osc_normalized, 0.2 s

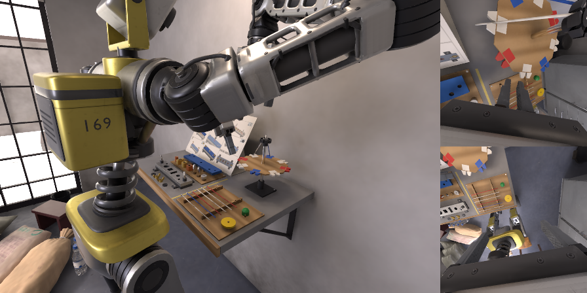R 258 -179 395, -17 3 -98, -16 -99 0, 110. L 445 19 152, -5 -47 -88, -54 -73 42, 14. Base. Camera -196 -496 454, 70 64 -32, 68 -73 3

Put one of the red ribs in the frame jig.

[0.000, 0.000, 0.000, 0.000, 0.000, 0.000, -1.00, -0.104, 0.024, -0.068, 0.052, 0.239, 0.466, 0.75, 0.000, 0.000, 0.000]
